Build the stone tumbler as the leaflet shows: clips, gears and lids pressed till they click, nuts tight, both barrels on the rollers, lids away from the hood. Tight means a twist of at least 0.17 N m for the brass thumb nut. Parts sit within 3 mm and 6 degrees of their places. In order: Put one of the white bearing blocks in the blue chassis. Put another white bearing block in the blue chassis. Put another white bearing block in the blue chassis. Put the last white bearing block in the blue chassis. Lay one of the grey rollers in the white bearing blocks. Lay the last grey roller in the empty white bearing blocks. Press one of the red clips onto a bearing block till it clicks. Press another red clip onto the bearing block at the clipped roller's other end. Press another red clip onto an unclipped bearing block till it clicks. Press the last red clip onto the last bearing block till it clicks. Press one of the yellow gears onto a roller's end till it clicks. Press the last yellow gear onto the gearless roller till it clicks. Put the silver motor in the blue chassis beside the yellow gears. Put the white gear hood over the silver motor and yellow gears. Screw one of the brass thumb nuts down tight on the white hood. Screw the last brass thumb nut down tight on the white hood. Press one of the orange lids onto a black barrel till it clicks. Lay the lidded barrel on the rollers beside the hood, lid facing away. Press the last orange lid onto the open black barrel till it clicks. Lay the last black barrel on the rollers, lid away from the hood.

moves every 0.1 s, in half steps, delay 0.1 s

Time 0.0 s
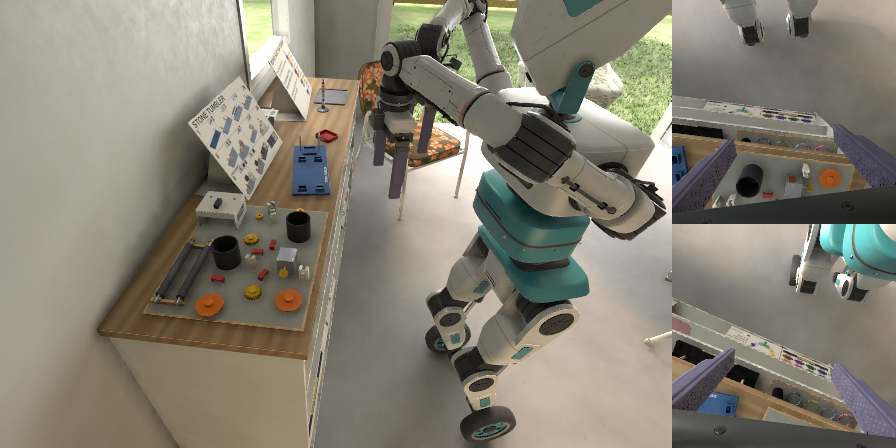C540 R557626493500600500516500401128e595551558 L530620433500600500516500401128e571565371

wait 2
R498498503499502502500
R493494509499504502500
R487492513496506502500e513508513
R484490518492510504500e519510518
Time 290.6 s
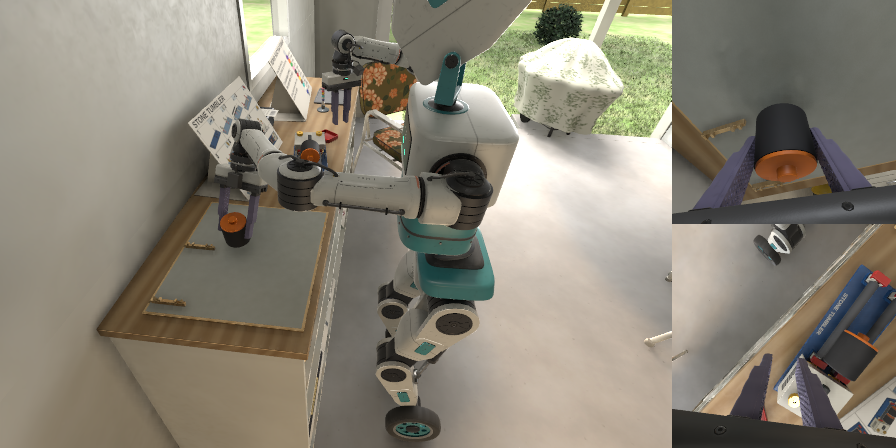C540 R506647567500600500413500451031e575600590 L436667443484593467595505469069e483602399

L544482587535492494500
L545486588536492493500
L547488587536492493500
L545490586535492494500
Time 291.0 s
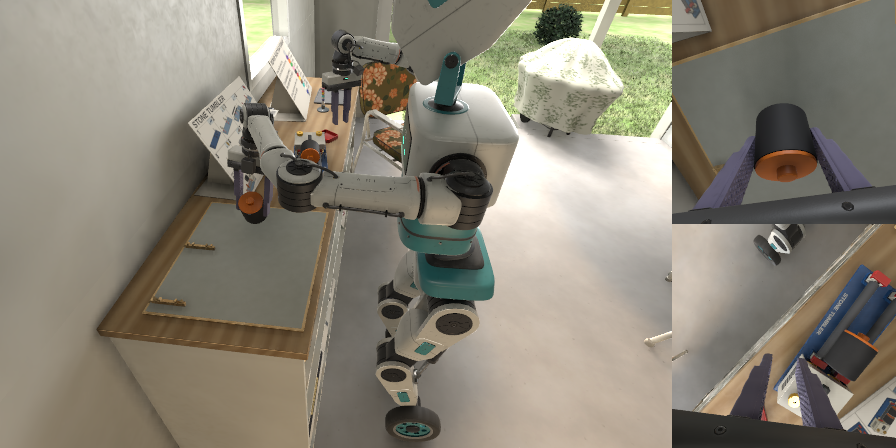C540 R506647567500600500413500451031e575600590 L446664462490599492597508477069e483603399

L545490588535492494500
L546492591538494494500
L544492590538494494500
L544494587535492494500
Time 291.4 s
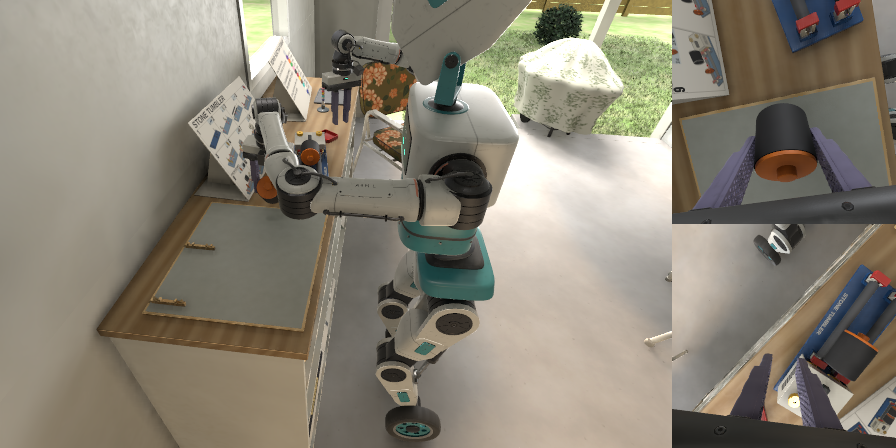C540 R506647567500600500413500451031e575600590 L456662482494598519598509485069e483607398

L545494588535492494500
L544496590536492495500
L542496589538492494500
L544496587538492494500
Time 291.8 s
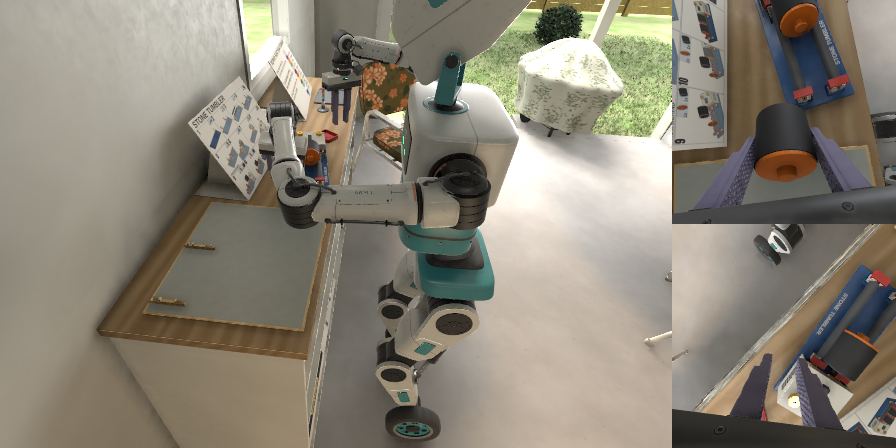C540 R506647567500600500413500451031e575600590 L465661501496590544599508494069e484615400

L544498587536494495500
L544502587535494494500
L542504586535492494500
L538510578536492495500
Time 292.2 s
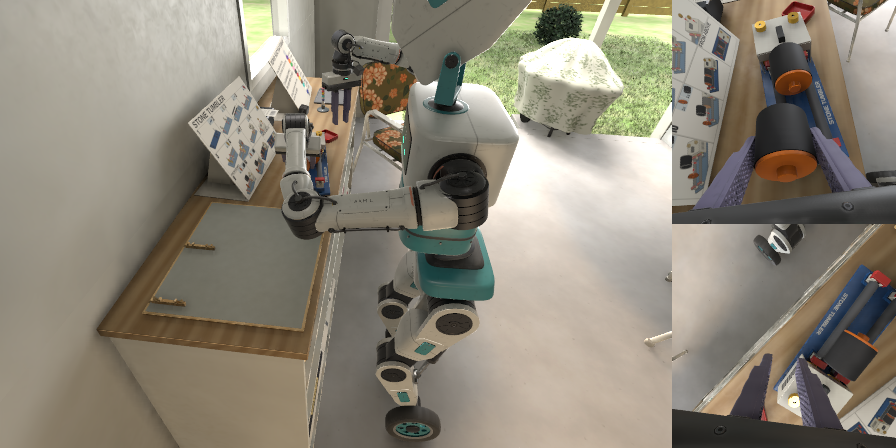C540 R506647567500600500413500451031e575600590 L475661521496575566600504501069e486625403

L534514567536492495500
L523516546529494495500
L513518525522496497500
L505512509
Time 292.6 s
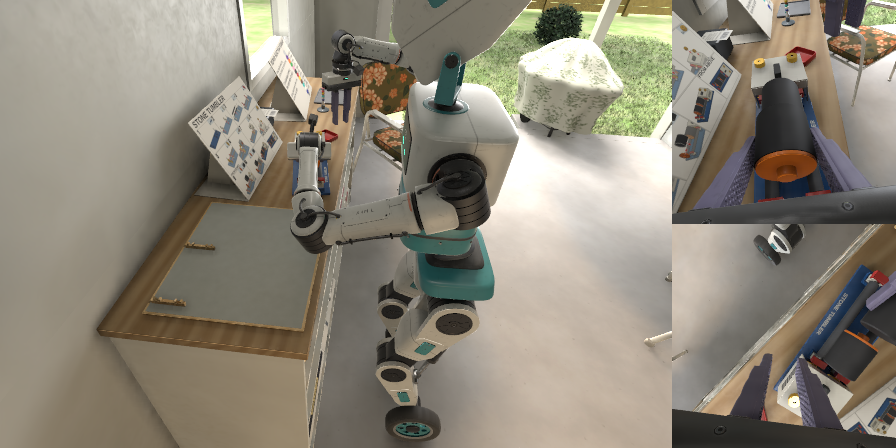C540 R506647567500600500413500451031e575600590 L480665532495559581600500506069e490636403

hold
L500500500500500500500
hold
hold
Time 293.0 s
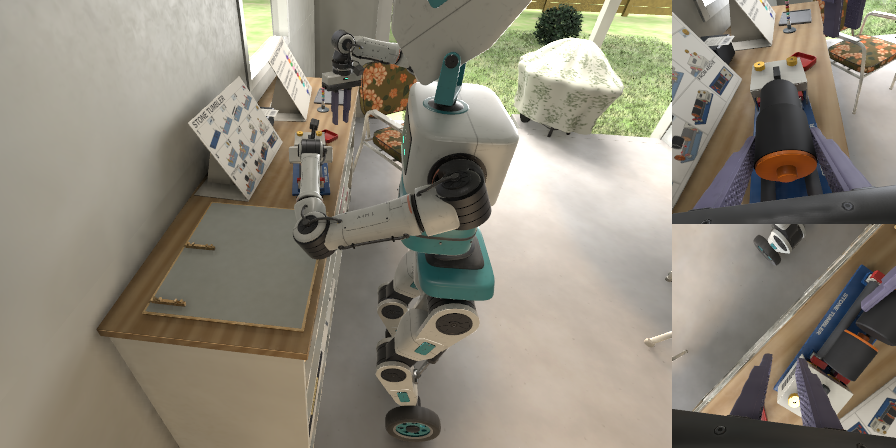C540 R506647567500600500413500451031e575600590 L480665532495558582600500507069e491637403

hold
L500502500
L497504500501500498500
L497508500503500500500
L500512500
L501516498
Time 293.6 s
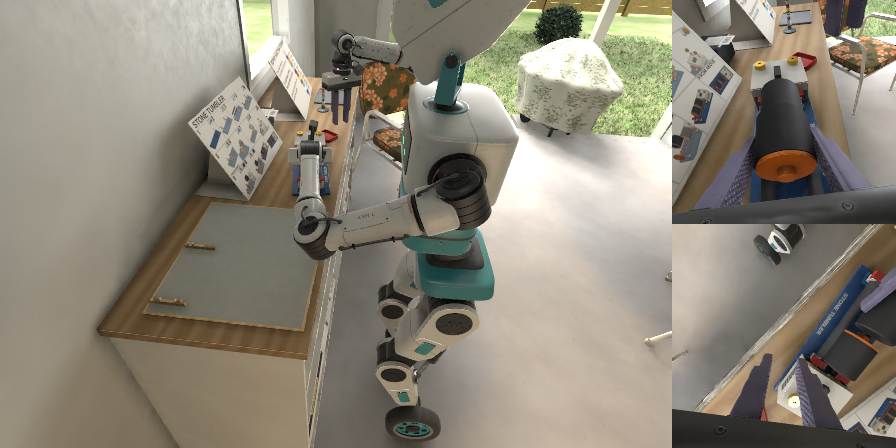C540 R506647567500600500413500451031e575600590 L480667532495557582600500507069e491639402

L500520500
L500518500
L500514500
L500508500
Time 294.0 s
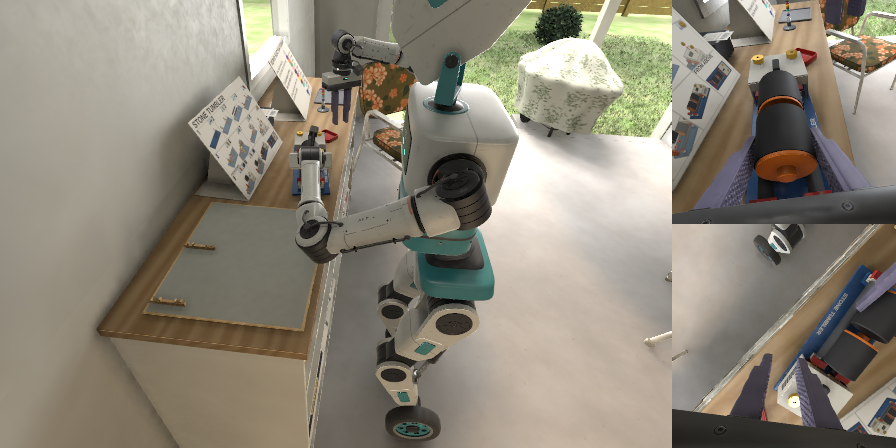C540 R506647567500600500413500451031e575600590 L480670532495557582600500506069e492641402

hold
hold
L500500500500500500514
hold
hold
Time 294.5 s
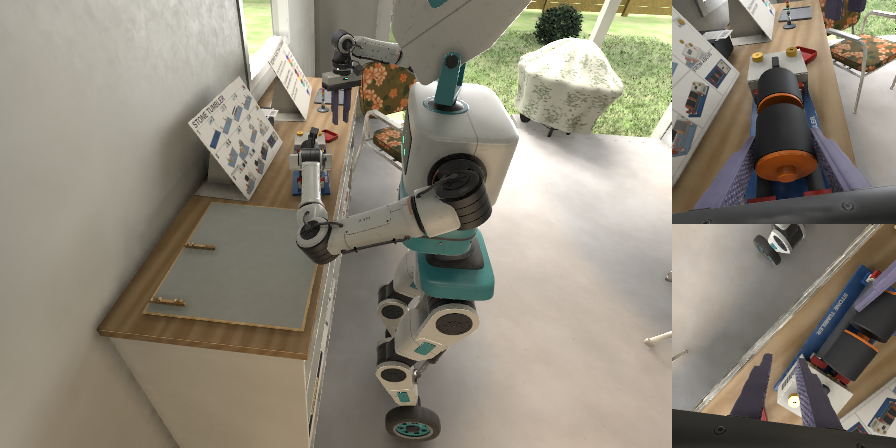C540 R506647567500600500413500451031e575600590 L480671532495557582600500507069e492641402

hold
hold
hold
L501494496
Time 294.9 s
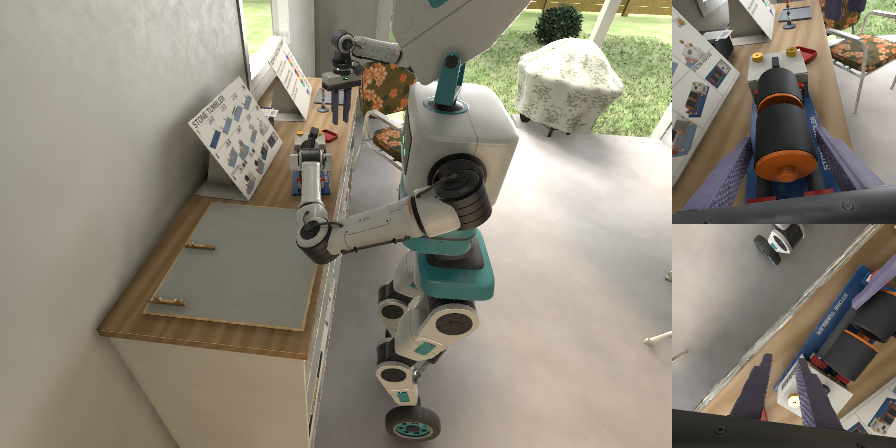C540 R506647567500600500413500451031e575600590 L480671532495557582600500507083e492641402

L501480488
L501462483
L502448478
L506438479
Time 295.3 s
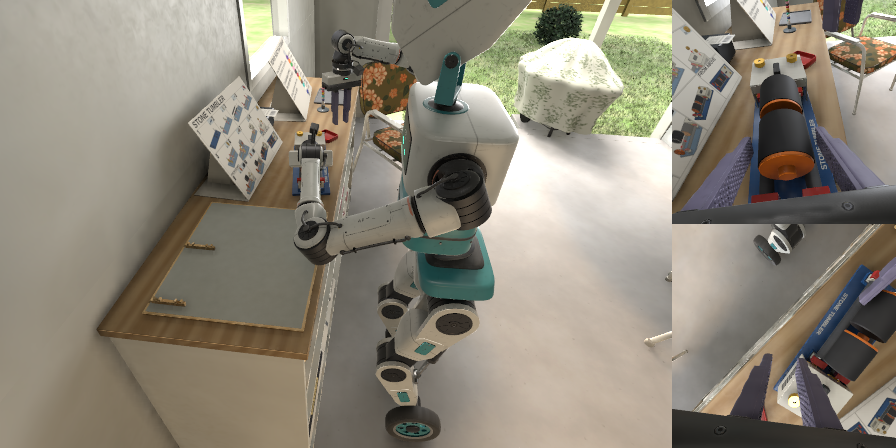C540 R506647567500600500413500451031e575600590 L480664528494557582600500507083e491638399

L517432485
L525438491
L529450495
L524470498
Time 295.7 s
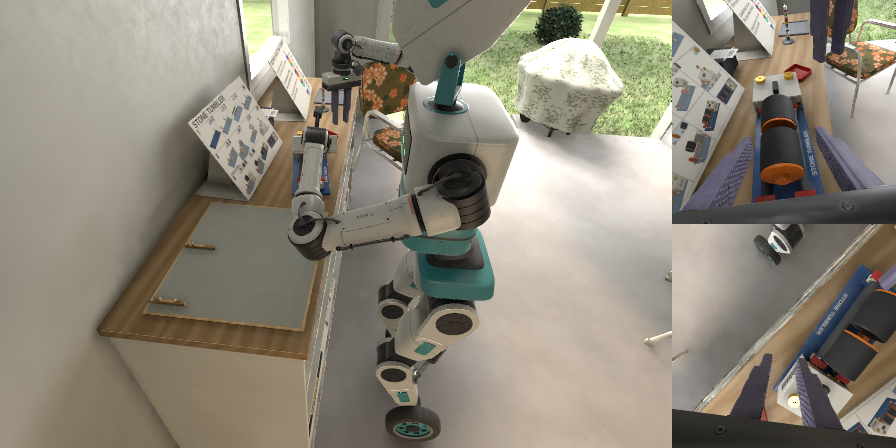C540 R506647567500600500413500451031e575600590 L485650526494557582600500507083e488633398

L510488500
hold
L500500500
hold
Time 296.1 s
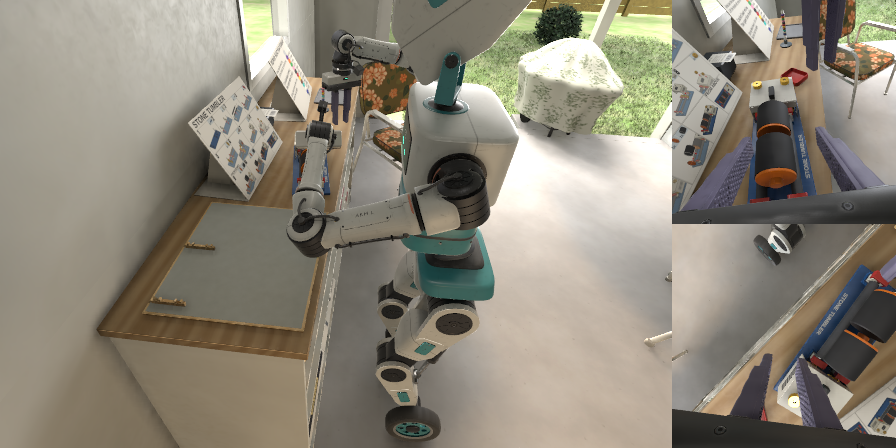C540 R506647567500600500413500451031e575600590 L487649526495557582600500507083e488632398

hold
hold
hold
hold
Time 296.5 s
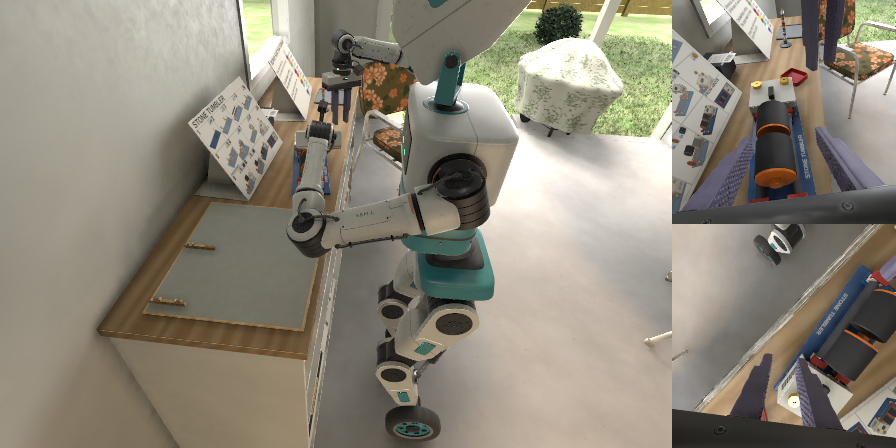C540 R506647567500600500413500451031e575600590 L487649526495557582600500507083e488632398

hold
hold
hold
hold
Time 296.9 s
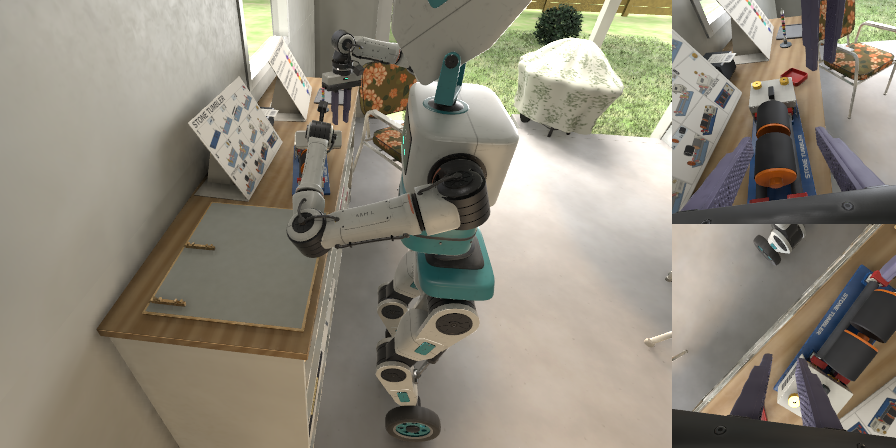C540 R506647567500600500413500451031e575600590 L487649526495557582600500507083e488632398

done
